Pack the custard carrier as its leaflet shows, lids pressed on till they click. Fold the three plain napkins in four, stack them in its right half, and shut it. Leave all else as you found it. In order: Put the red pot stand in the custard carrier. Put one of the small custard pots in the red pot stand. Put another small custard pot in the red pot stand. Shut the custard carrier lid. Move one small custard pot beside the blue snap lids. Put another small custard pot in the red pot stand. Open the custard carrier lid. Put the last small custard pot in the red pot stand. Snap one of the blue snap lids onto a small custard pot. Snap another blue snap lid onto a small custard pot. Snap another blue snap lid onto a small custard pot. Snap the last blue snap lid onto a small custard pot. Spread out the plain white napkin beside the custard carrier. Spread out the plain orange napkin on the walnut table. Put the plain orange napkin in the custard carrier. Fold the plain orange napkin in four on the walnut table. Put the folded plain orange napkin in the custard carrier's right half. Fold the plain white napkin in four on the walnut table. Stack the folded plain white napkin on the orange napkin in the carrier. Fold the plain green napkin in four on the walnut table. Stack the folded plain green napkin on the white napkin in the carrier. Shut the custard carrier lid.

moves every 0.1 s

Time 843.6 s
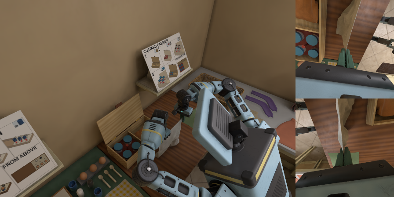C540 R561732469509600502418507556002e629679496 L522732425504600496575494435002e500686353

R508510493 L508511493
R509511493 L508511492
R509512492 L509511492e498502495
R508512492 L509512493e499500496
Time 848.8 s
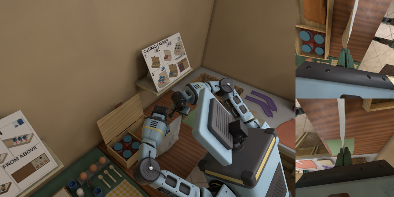C540 R560721473527591530418505557002e618670483 L519723427500600500575500434002e502682353

R490484510504500497500 L490485509
R492486508504500497500 L491487508
R494489507503500498500 L493490506
R496493505502500499500 L495493504
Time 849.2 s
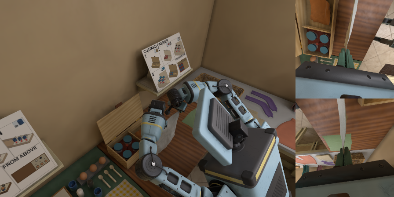C540 R556715476531588535418506557002e614668479 L515717430500600500575500434002e504679356

R497496503501500499500 L497496503
R498498501501500499500
hold
L500500500
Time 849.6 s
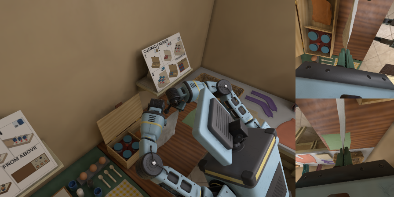C540 R555713477532588536418506557002e612668478 L514716431500600500575501434002e505679357

hold
hold
hold
hold
